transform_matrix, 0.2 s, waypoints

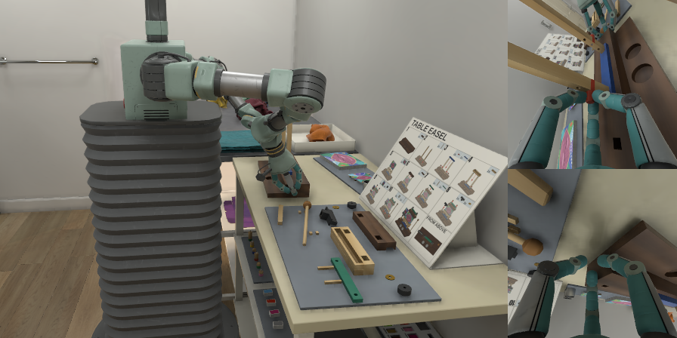R 438 -81 41, 42 13 -90, 1 99 15, 19, tips 0 -18 147, 15 9 147, -16 8 147. L 458 203 97, 34 -90 -27, -87 -20 -45, 7, tips 0 8 144, 7 -13 145, -11 -4 147. Base. Camera 99 -1361 571, 15 93 -33, 99 -16 2
right matrix: -0.908 0.006 0.418 0.438 0.068 0.989 0.133 -0.081 -0.413 0.149 -0.899 0.041; gripper: 0.019; thumb: 0.000 -0.018 0.147; index: 0.015 0.009 0.147; middle: -0.016 0.008 0.147
left matrix: -0.356 -0.870 0.342 0.458 -0.389 -0.195 -0.900 0.203 0.850 -0.454 -0.269 0.097; gripper: 0.007; thumb: 0.000 0.008 0.144; index: 0.007 -0.013 0.145; middle: -0.011 -0.004 0.147
base: 0.000 0.000 0.000

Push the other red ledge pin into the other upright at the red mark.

right matrix: -0.909 0.002 0.416 0.438 0.067 0.988 0.142 -0.074 -0.411 0.157 -0.898 0.041; gripper: 0.033; thumb: 0.000 -0.017 0.147; index: 0.017 0.024 0.148; middle: -0.014 0.021 0.148
left matrix: -0.361 -0.871 0.333 0.457 -0.379 -0.189 -0.906 0.200 0.852 -0.453 -0.262 0.099; gripper: 0.012; thumb: 0.001 -0.008 0.134; index: -0.014 0.008 0.128; middle: 0.016 0.010 0.127
